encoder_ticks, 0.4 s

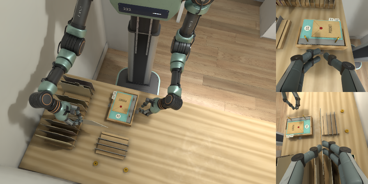R joints 35 14 64 42 -102 6, 586 -235 215, -1 50 -86, 99 -9 -7, 0, tips 0 -7 144, 12 6 146, -12 6 146. L joints 4 -3 83 34 -91 -6, 423 72 86, -6 -61 -79, -100 9 0, 7, tips 0 12 145, 12 -12 147, -12 -11 147. Torso joints 887. Base. Camera 872 54 1245, -43 -2 -90, -15 99 5
2441,2204,2779,2526,891,2116,0,0,-7,144,12,6,146,-12,6,146,2089,2010,2997,2440,1018,1981,7,0,12,145,12,-12,147,-12,-11,147,887,0,0,2048

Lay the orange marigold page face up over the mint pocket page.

2380,2192,2791,2735,930,2291,0,0,14,132,12,-10,138,-12,-11,137,2088,2010,2998,2439,1017,1981,7,0,12,145,12,-12,147,-12,-11,146,887,0,0,2048
